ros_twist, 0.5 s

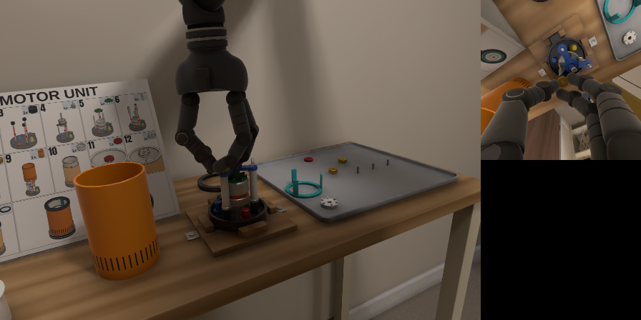R 541 -12 137, -1 -1 -100, -82 -57 1, 2, tips 0 -14 175, 15 19 178, -15 2 172. Base. Camera 163 308 307, 68 -66 -32, -71 -70 -7

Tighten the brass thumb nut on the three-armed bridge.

twist: {linear: {x: 0.010, y: 0.004, z: -0.002}, angular: {x: -0.01, y: -0.02, z: -1.54}}
gripper: {position: 0.000}
thumb: {thumb_x: 0.000, thumb_y: -0.022, thumb_z: 0.014}
index: {index_x: 0.000, index_y: 0.017, index_z: 0.008}
middle: {middle_x: 0.000, middle_y: 0.017, middle_z: 0.009}
cmd_vel: {linear: {x: 0.000, y: 0.000}, angular: {z: 0.000}}
